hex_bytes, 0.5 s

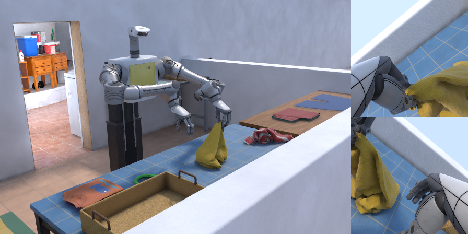R 35 618 1842, 0 100 0, 71 0 -70, 69, tips 12 9 134, 25 93 136, 6 94 135, -11 94 131. L 258 621 1927, 0 100 0, -71 0 71, 0, tips 17 -40 135, 24 -54 136, 4 -53 136, -11 -51 131. Base. Camera 810, -1 28 96, 100 3 0

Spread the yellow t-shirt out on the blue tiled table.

8008008008008008005658008008008008008008008008008008008007CE7F768A800800800FEB800800800800800800800800800800800800800800800
